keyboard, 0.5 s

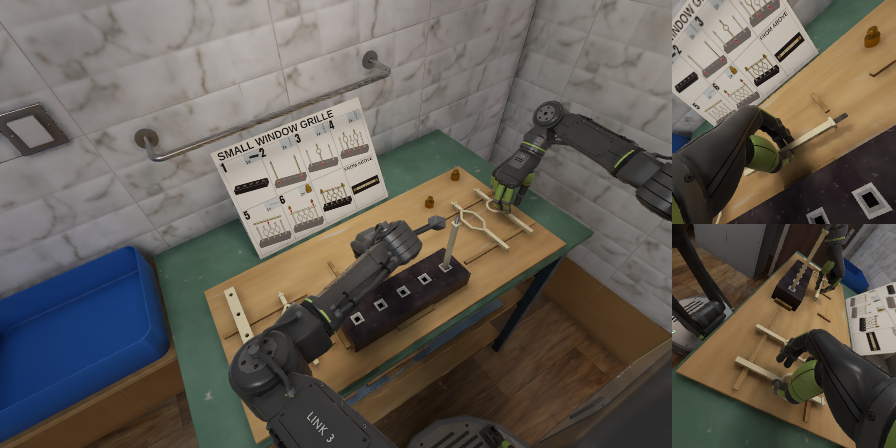R 395 667 624, 7 99 -15, -87 -1 -49, 27, tips 15 26 124, 24 68 126, 6 67 125, -10 40 66, -21 39 60. L 36 671 470, 3 100 0, 45 -1 -89, 5, tips 15 -36 124, 24 -56 125, 6 -56 125, -11 -43 56, -22 -42 51. Base. Camera 731, -7 74 66, 100 10 0

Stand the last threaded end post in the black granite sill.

R> x1 L> a17 r39 s16 i7 e2 l14 x5
